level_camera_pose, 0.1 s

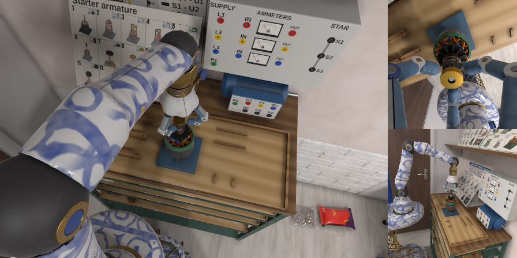R -15 586 344, 0 100 0, 38 0 -92, 40, tips 0 -29 132, 25 13 133, -23 15 132. Base. Camera 797, 4 87 48, 100 -4 0
R496647336500600500538500408040t500500500i500500500m500500500 B500500500

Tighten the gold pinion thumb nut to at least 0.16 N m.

R496646336500600500538500408042t500499500i500501500m499501500
